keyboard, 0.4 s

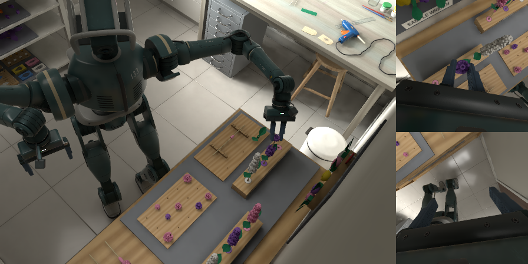R -374 984 553, 0 100 0, -86 0 -52, 110. L 394 1111 777, 3 85 -53, -100 0 -5, 24. Base. Camera 1369, 7 82 58, 100 -8 0

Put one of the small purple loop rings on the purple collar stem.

L> f45 w1 x3
